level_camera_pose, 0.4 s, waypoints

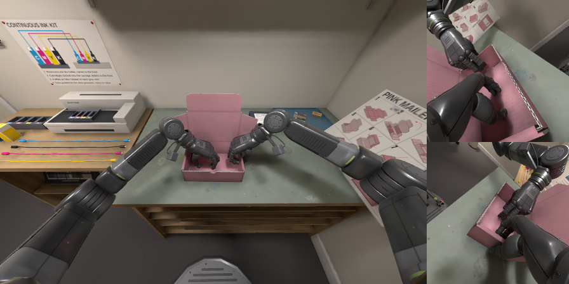R 106 466 358, 4 100 2, -100 4 1, 5, tips 15 32 126, 22 52 114, 4 52 119, -9 38 53, -22 38 54. L -31 492 356, 2 100 1, -100 2 1, 41, tips 15 -20 124, 22 -76 126, 5 -75 125, -9 -38 58, -21 -38 54. Base. Head -1 38. Camera 509, 0 70 71, 100 0 0
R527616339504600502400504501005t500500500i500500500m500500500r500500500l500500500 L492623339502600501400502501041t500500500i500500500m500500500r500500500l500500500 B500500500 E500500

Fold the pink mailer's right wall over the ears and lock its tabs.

R528616339495600499400495502000t501506499i499491494m501490493r499499509l501500500 L492627339500600500400500502026t499496500i501505500
